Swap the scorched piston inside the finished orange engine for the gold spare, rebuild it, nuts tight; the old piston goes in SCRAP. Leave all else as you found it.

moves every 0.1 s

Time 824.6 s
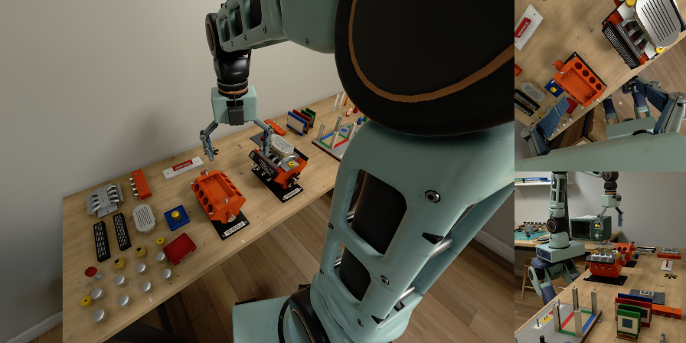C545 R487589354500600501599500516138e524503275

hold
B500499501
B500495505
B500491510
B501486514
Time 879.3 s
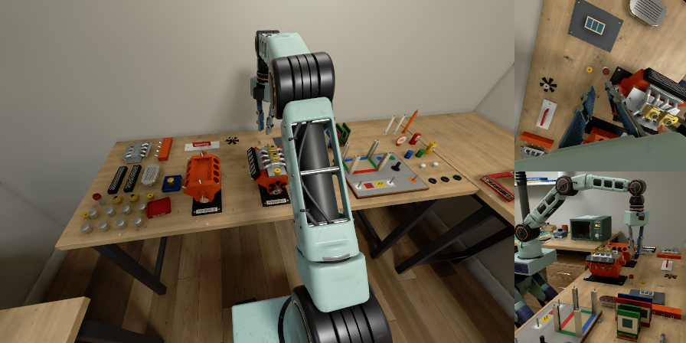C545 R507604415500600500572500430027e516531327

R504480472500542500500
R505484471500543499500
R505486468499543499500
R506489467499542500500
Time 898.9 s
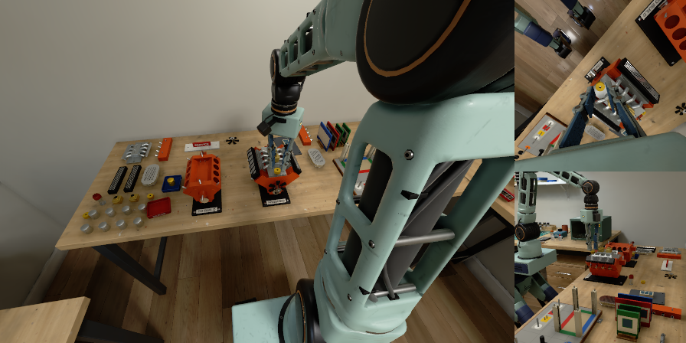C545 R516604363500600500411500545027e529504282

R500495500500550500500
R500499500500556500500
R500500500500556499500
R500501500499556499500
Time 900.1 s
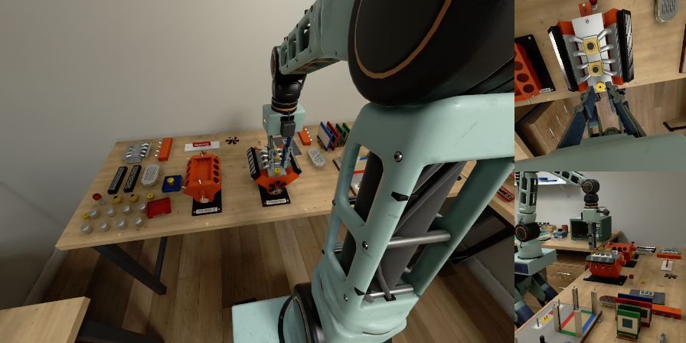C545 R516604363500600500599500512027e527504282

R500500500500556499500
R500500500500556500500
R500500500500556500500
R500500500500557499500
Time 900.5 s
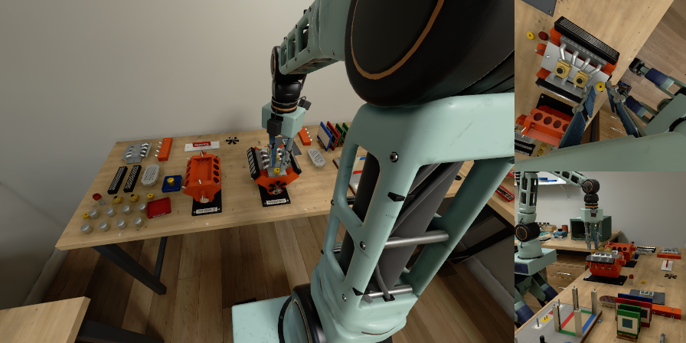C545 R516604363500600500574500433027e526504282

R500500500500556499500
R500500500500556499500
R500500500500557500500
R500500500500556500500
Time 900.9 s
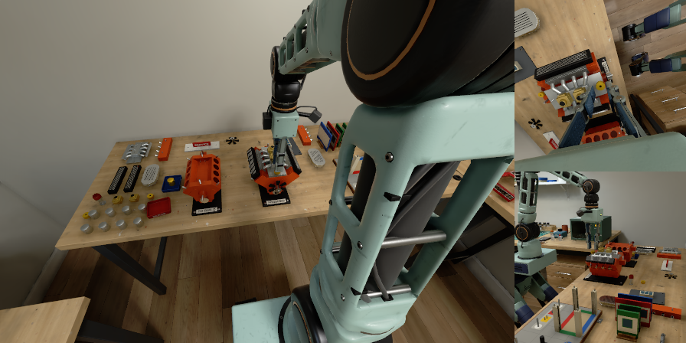C545 R516604363500600500499500400027e526504282

R501500500500556499500
R500500500500557499500
R500502500500554499500
R500510500500543499500
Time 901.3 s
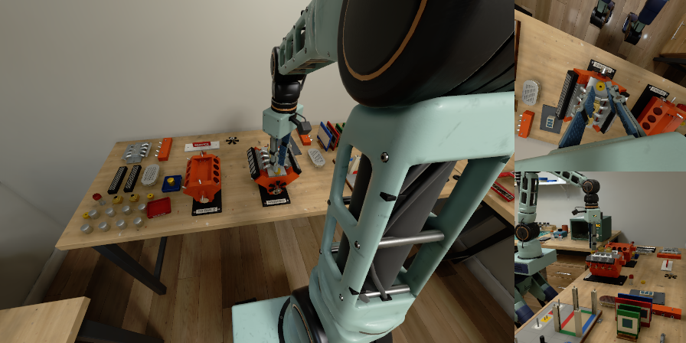C545 R516604363500600500426500433027e525504282

R500517500500529500485
R500513500501514500500
hold
R500501500500501500500
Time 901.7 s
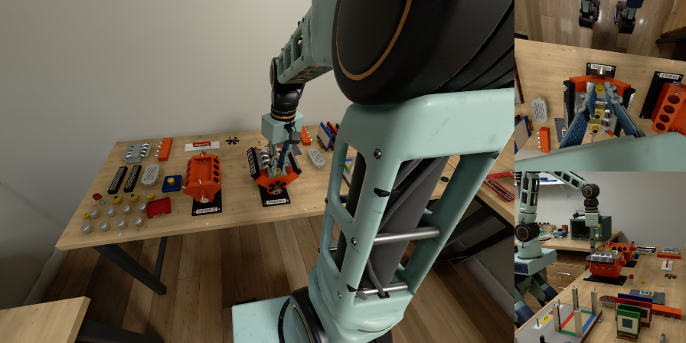C545 R516609363500600500415500448020e525504283

hold
hold
R500500500500499500500
hold
hold
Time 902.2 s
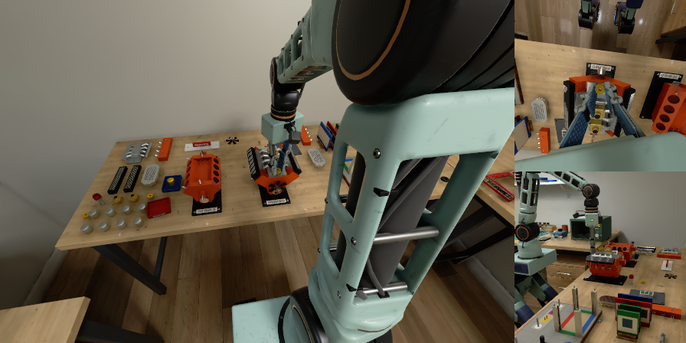C545 R516608363500600500415500448019e525504283

R500501500500482500500
R500501500500462500500
R500500500500451501500
R500500500500445501500
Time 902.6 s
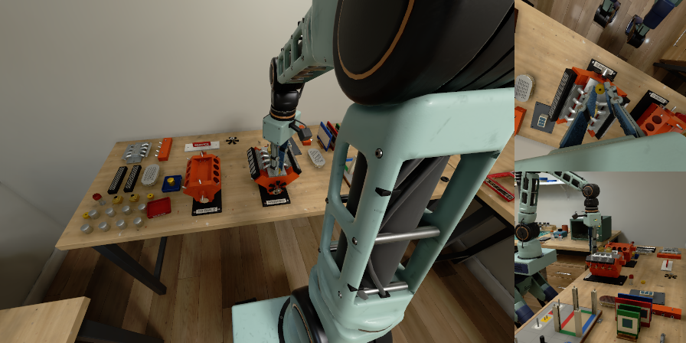C545 R516608363500600500448500415019e525504283

R500500500500442501500
R500500501500442500500
R500500501500442500500
R501500501500442501500
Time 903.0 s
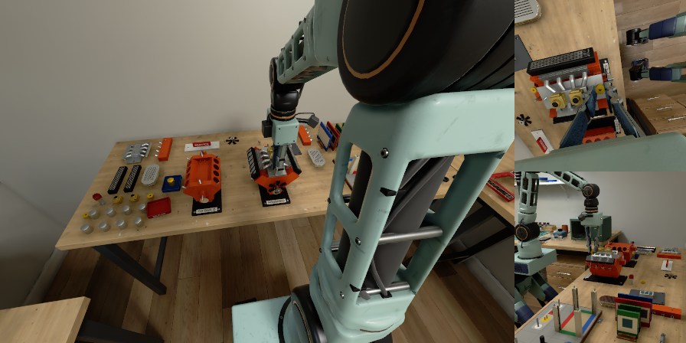C545 R516608363500600500532500405019e526504283

R501500501500441501500
R500500501500441501500
R500500501500442500500
R500500501500443500500
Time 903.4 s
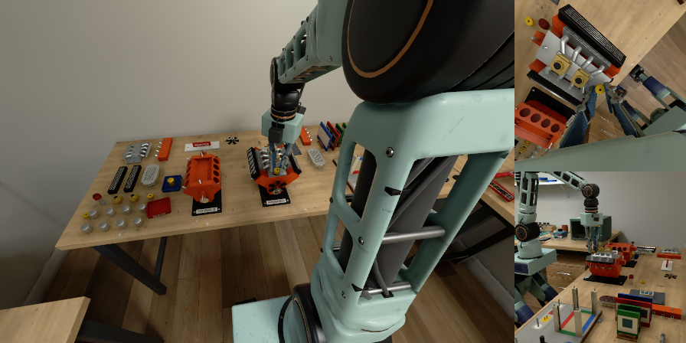C545 R516608363500600500593500464019e527504283

R500500501500441501500
R500500501500441501500
R500500501500442501500
R500500501500442501500
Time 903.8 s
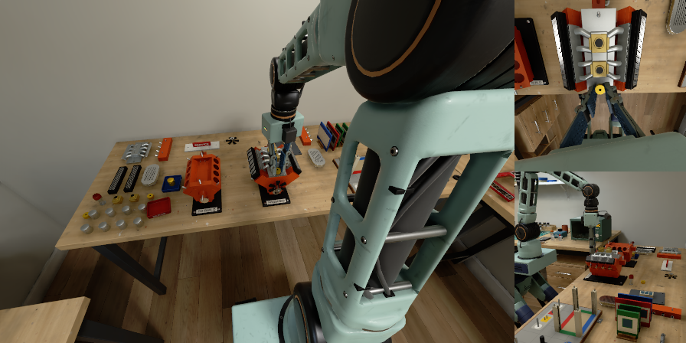C545 R516608363500600500587500549019e527504283

R500500501500442501500
R499500501500442501500
R499500501500442501500
R499500501500442501500
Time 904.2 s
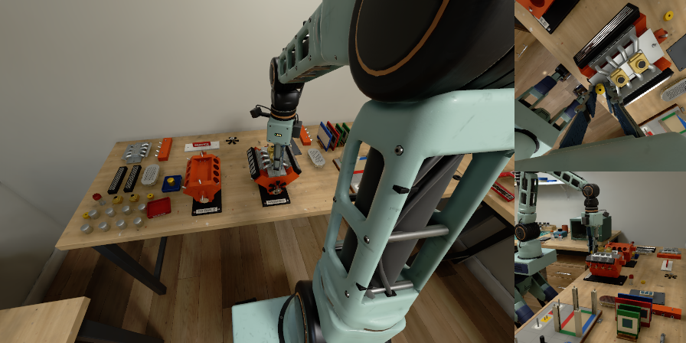C545 R516608363500600500517500599019e528504283

R499500501500443501500
R499500501500442501500
R499500501500442501500
R499500500500443501500
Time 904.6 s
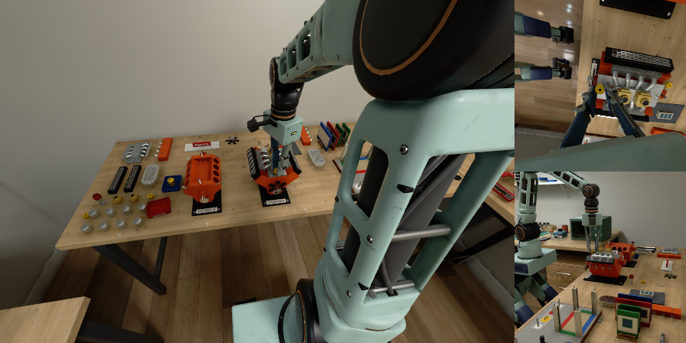C545 R516608363501600500435500576019e529504284

R499500500500448501500
R500500500500457501500
R500500500500474501500
R500500500500491501500
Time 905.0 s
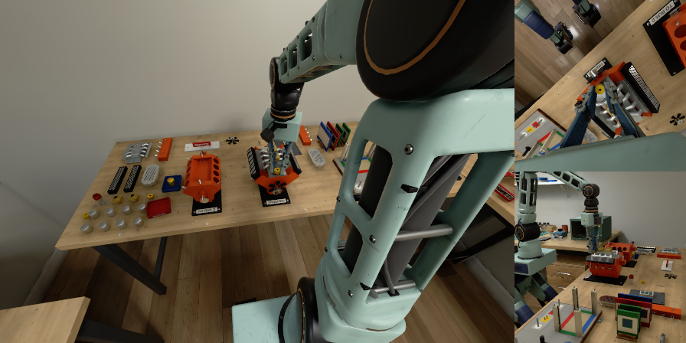C545 R516608363500600500403500525019e530504284

hold
hold
R500500500500500500510
R500500500500500500507
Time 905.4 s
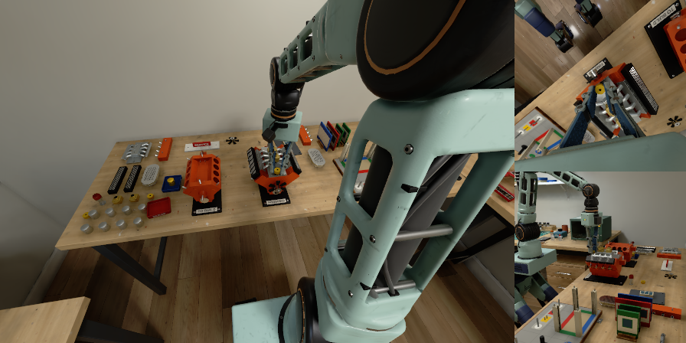C545 R516608363500600500403500523020e530504284

hold
hold
R500499500500502500500
R500491500500511500500
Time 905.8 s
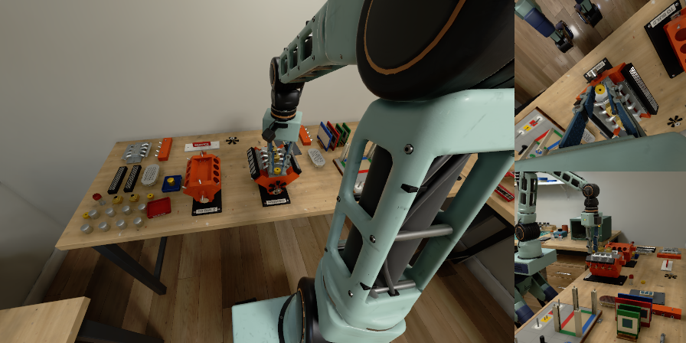C545 R516608363500600500403500524027e530504284

R500483500500521500500
R500487500500536500500
R500495501500550500500
R500500500500555499500
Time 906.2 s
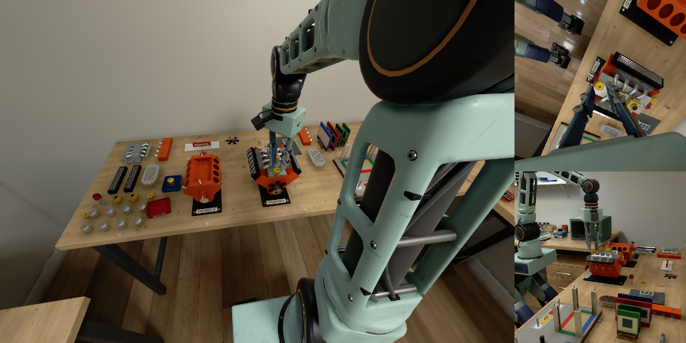C545 R516603363500600500428500570027e529504282

R500500499500556499500
R499500500500556500500
R500500500500556500500
R500500500499556499500
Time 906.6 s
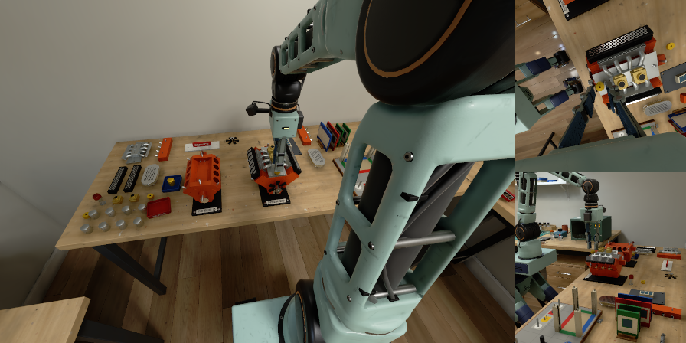C545 R516603363500600500505500600027e528504281

R500500500500557499500
R500500500500556499500
R500500500500557500500
R500500500500556500500
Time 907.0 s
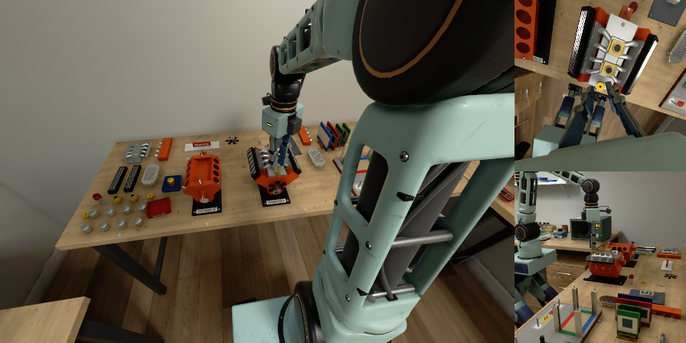C545 R516603363500600500579500561027e528504282

R500500500500555500500
R500500500500556499500
R500500500500556499500
R500500500500556500500
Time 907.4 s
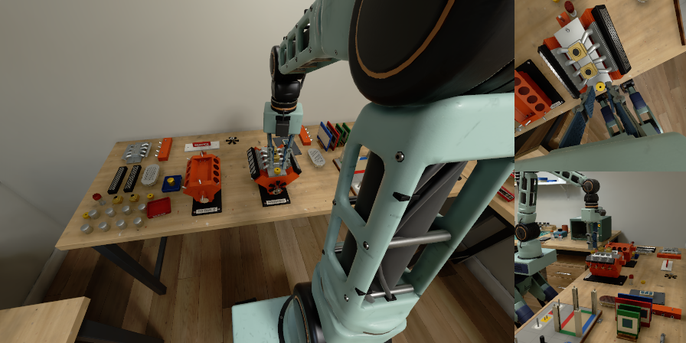C545 R516603363500600500598500481027e527504281

R500500500500557500500
R500500500500556500500
R500500500500556499500
R500500500500557499500
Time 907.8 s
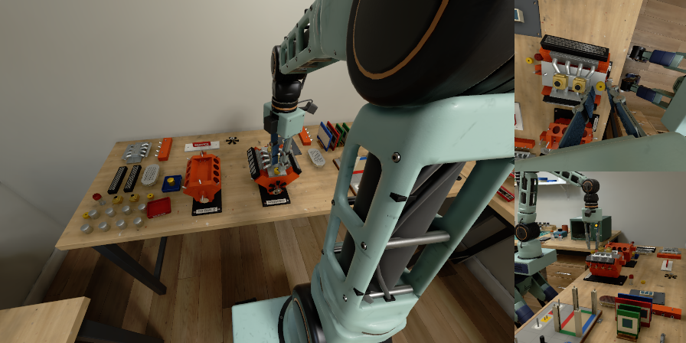C545 R516603363500600500549500413027e527504281

R500500500500556499500
R500500500500557500500
R500500500500556500500
R500500500500556499500
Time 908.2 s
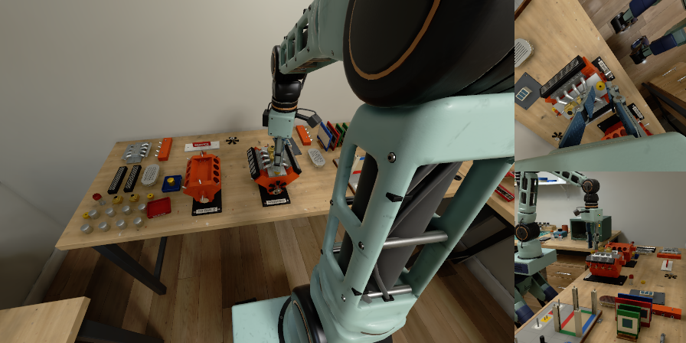C545 R516603363500600500467500406027e526504281

R500502500500554499500
R500510500500542499500
R500517500500529500485
R500513500500515500500
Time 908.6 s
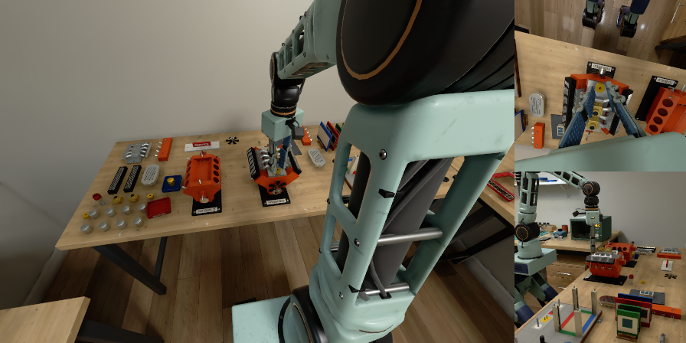C545 R516607363500600500417500444025e525504283

hold
hold
R500501500
hold
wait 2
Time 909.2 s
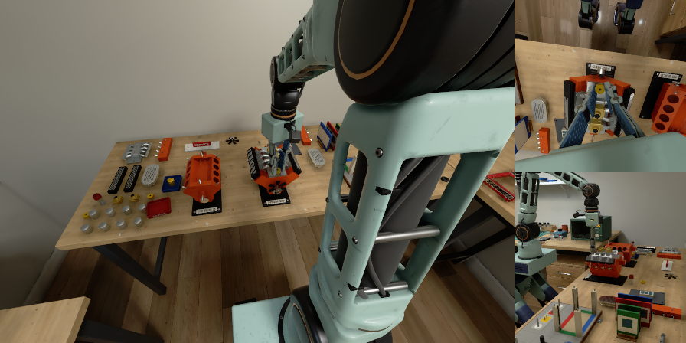C545 R516608363500600500415500448019e525504283

R500501500500478500500
R500500500500456500500
R500500500500448501500
R501500500500447501500
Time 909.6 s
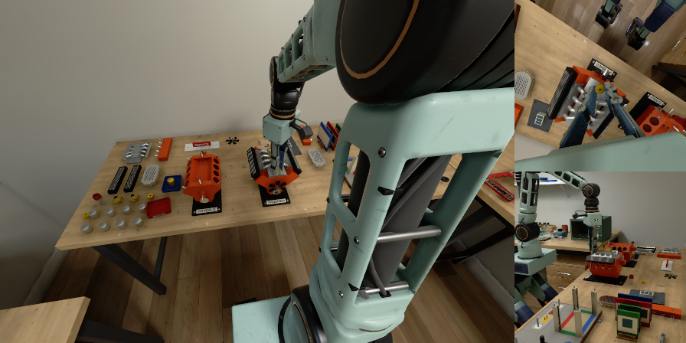C545 R516608363500600500451500413019e526504283

R501500500500448501500
R501500500500448501500
R501500501500448501500
R501500501500449500500
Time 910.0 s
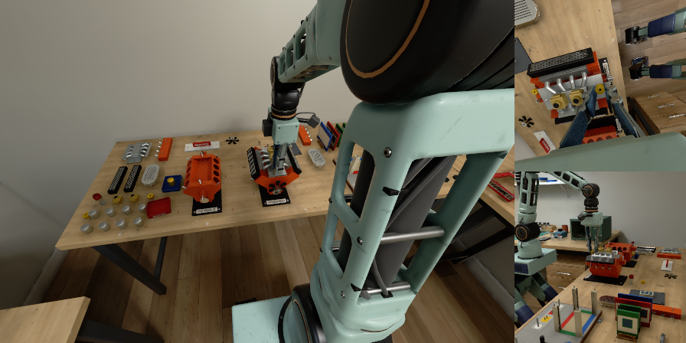C545 R516608363500600500527500404019e526504283

R500500501500448500500
R501500501500448501500
R500500501500448501500
R500500501500449501500
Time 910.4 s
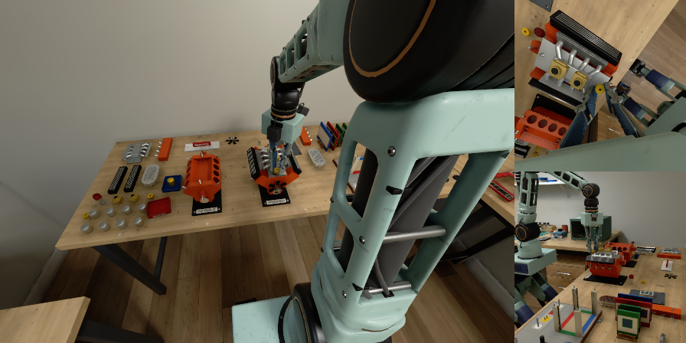C545 R516608363500600499588500452019e527504283

R500500501501448501500
R500500501501449501500
R500500501500449501500
R500500502500448501500
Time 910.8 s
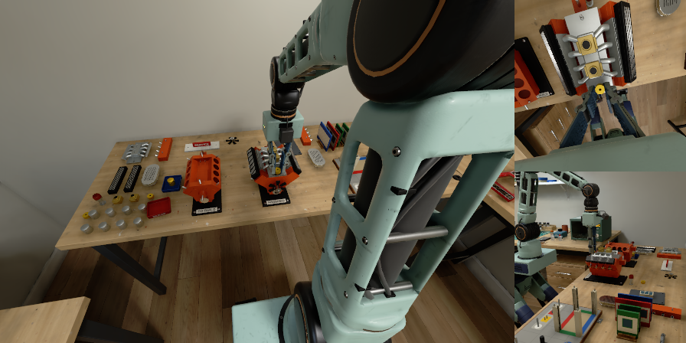C545 R516608363500600500596500528019e528504283

R500500501500448501500
R500500501501448501500
R499500501500449501500
R499500501500449500500
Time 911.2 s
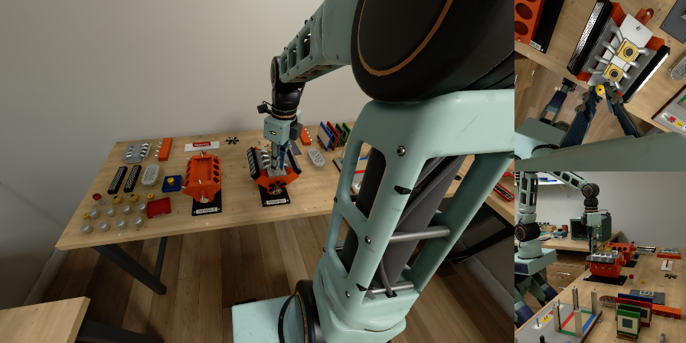C545 R516608363500600500549500587019e528504284

R499500501500448500500
R499499500501452501500
R499498500501470501500
R499496500
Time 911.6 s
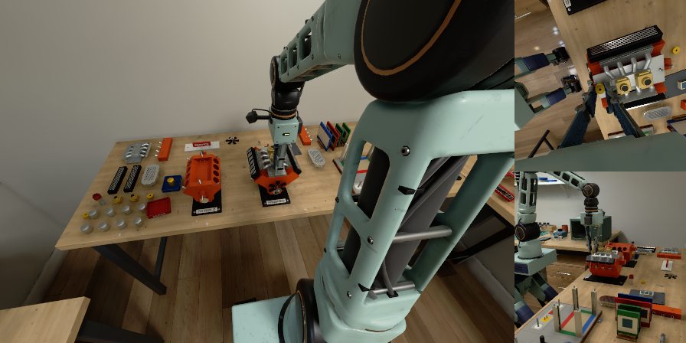C545 R516608363500600500486500599019e529504283

R499497501500499500500
hold
hold
R500495500
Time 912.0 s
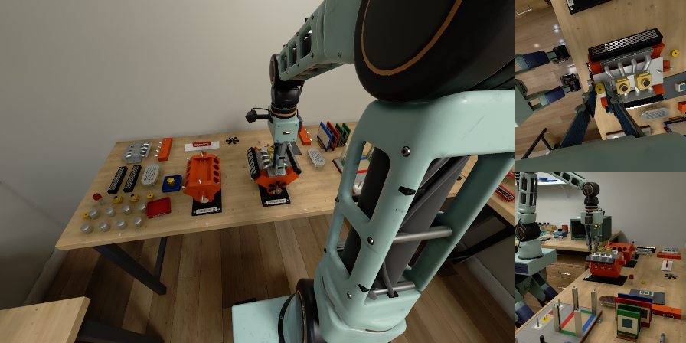C545 R516607363500600500484500599019e529504283

R500489501
R502478503
R507471508
R516477517
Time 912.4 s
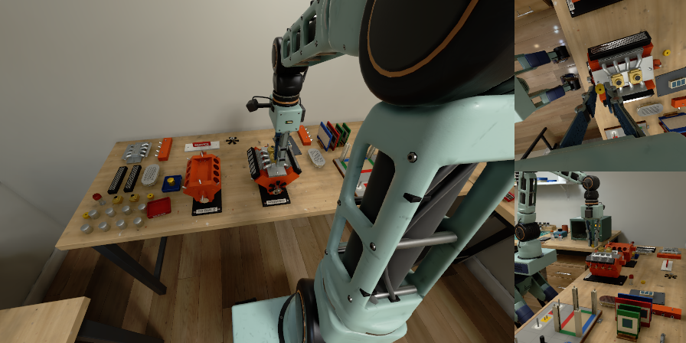C545 R517598365500600501484500599019e529504281

R525490528
R533506537
R537519542
R538529542
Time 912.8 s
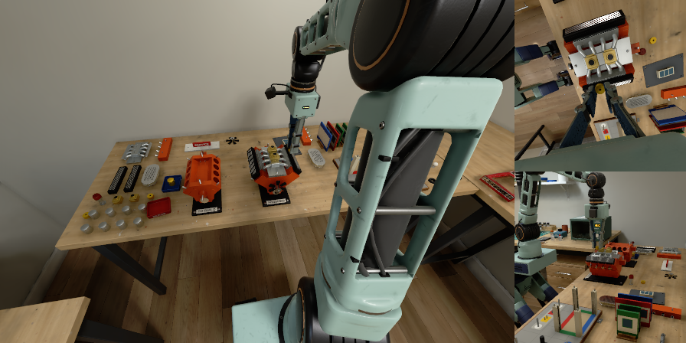C545 R531599380500600499485501599019e532508295

R536534540
R532541536
R528547531
R522552525
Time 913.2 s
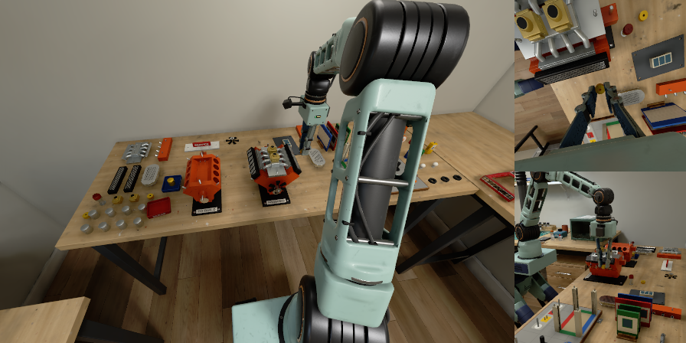C545 R545616396500600499485501599019e538518314

R517555519
R509547510
R504538504
R501526501
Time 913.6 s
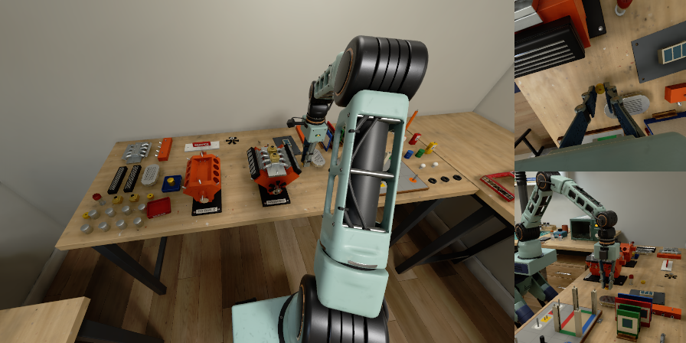C545 R550637401500600500485500599019e542527324

R500516500
R500509499
R500506500
R500503500
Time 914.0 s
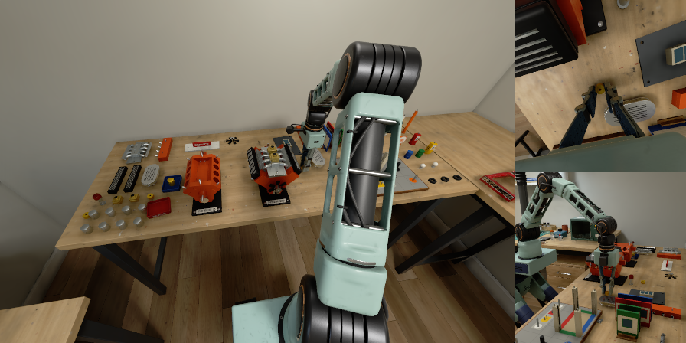C545 R550642402500600500485500599019e542529325

hold
hold
R500500500
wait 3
R500500500500500500510
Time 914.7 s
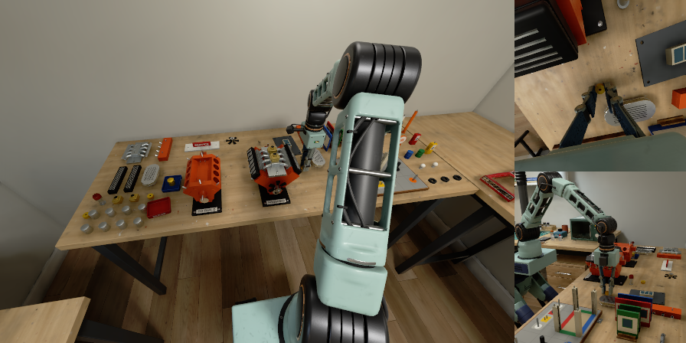C545 R550642401500600500485500599019e542529325

R500500500500500500507
hold
hold
R500498500
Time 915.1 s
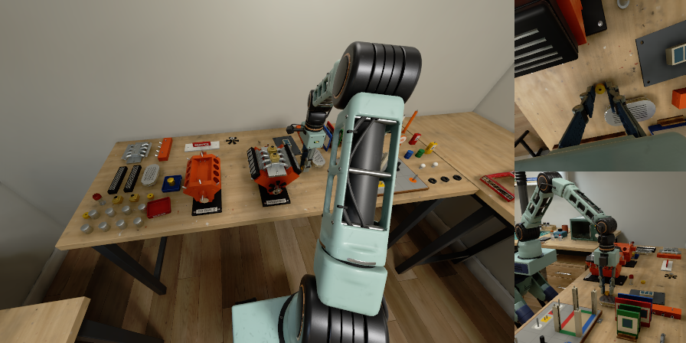C545 R550642401500600500485500599027e542529325

R500492500
R499482500500500500513
R498470500
R496460498500500500526
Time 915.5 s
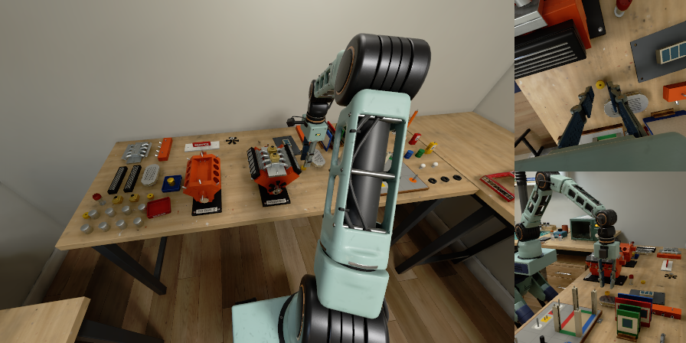C545 R549632401500600500485500599038e542526322

R490451494
R482446490499500500522
R473449485
R466455480500500500520
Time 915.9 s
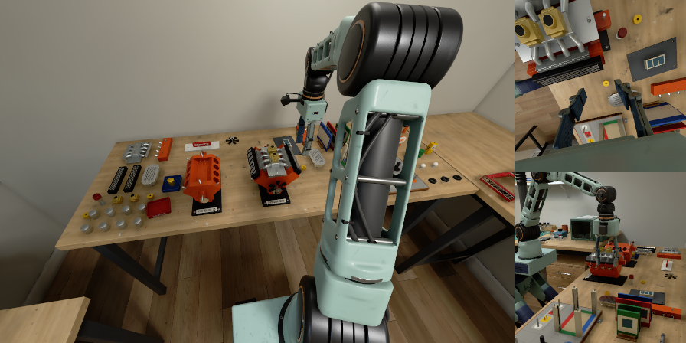C545 R540609396501600500485500599068e537518313

R459462475
R455470473499500501520
R454480473
R458488475499500500500
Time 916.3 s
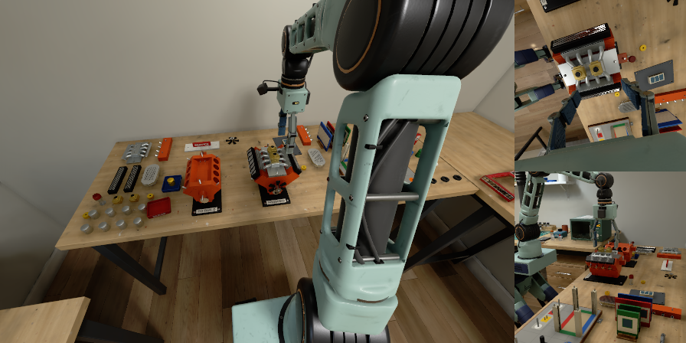C545 R521598384500600500485500599092e531510300

R468496481
R480503488
R492505495
R498503500
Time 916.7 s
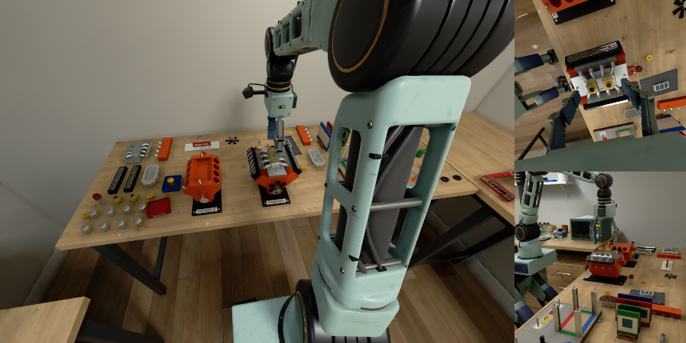C545 R514598380500600500485500599092e529508295

hold
hold
hold
R500504500500499500500
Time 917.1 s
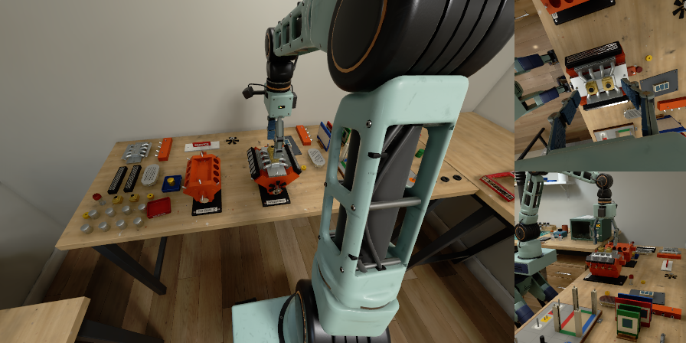C545 R514598380500600500485500599092e529508296

R500509500
R500517500
R500523500
R499522500
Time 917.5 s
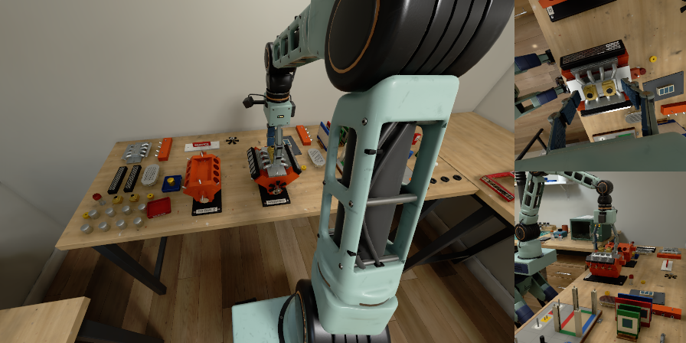C545 R513607380500600500484500599092e529509298

R500517500
R500508500
R500502500
hold
R500500500500500500479
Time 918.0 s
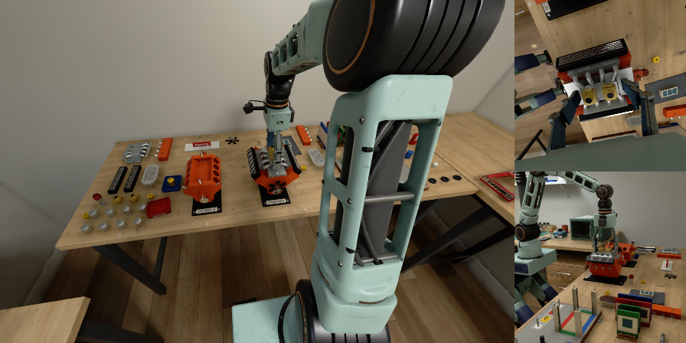C545 R513610380500600500484500599092e529510299

hold
hold
hold
hold
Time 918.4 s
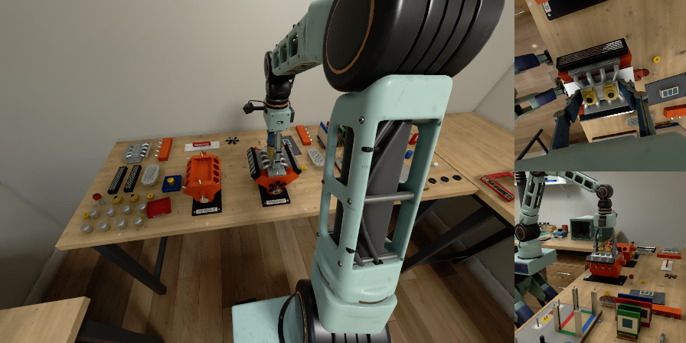C545 R513610380500600500484500599079e528510299

hold
hold
hold
R500496501
R500491501
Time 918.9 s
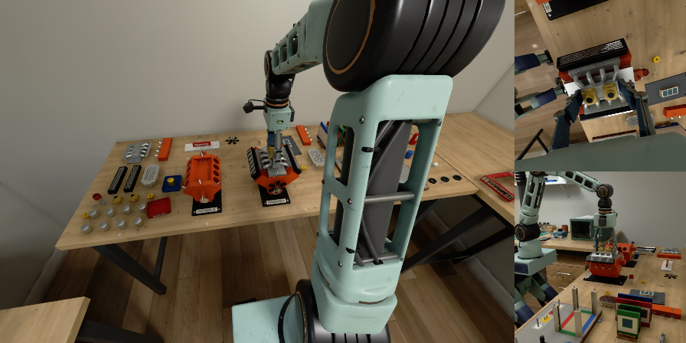C545 R514609380500600499484501599079e529510299

R500485501
R500480501
R505474500
R512471498
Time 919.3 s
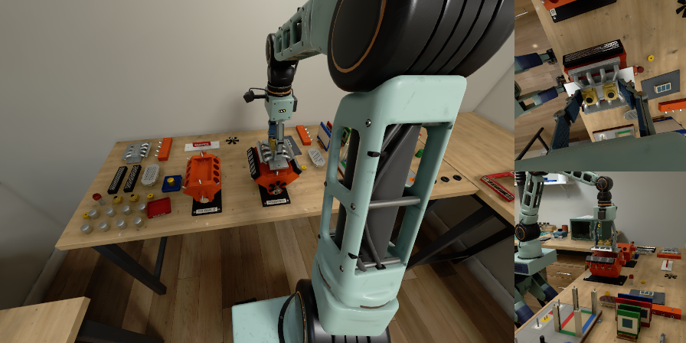C545 R515599380500600500484500599079e529508296

R528476497
R543488496
R554502495
R558512494
